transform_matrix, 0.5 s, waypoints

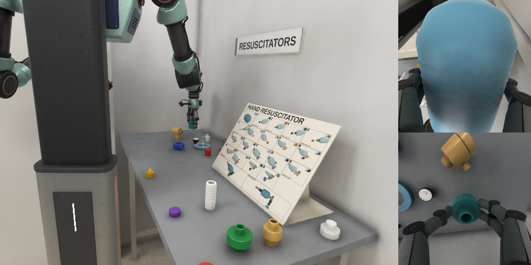R 543 -377 87, 5 -2 -100, 96 28 4, 41, tips 0 -28 145, 12 30 146, -12 29 146. L 357 144 233, -2 -57 -82, 100 6 -7, 117, tips 0 67 146, 12 -67 147, -12 -67 147. Base. Camera -816 -286 396, 96 -9 -25, -8 -100 4
right matrix: -0.278 0.959 0.049 0.543 0.960 0.280 -0.022 -0.377 -0.035 0.041 -0.999 0.087; gripper: 0.041; thumb: 0.000 -0.028 0.145; index: 0.012 0.030 0.146; middle: -0.012 0.029 0.146
left matrix: -0.090 0.996 -0.024 0.357 0.819 0.060 -0.571 0.144 -0.567 -0.071 -0.821 0.233; gripper: 0.117; thumb: 0.000 0.067 0.146; index: 0.012 -0.067 0.147; middle: -0.012 -0.067 0.147
base: 0.000 0.000 0.000

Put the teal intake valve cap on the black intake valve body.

right matrix: -0.426 0.876 0.228 0.471 0.897 0.442 -0.020 -0.301 -0.118 0.196 -0.974 0.150; gripper: 0.025; thumb: 0.000 -0.004 0.137; index: 0.012 0.009 0.140; middle: -0.012 0.007 0.140
left matrix: -0.080 0.996 -0.025 0.357 0.820 0.052 -0.570 0.145 -0.566 -0.066 -0.822 0.234; gripper: 0.102; thumb: 0.000 0.018 0.146; index: 0.012 -0.025 0.149; middle: -0.012 -0.026 0.149
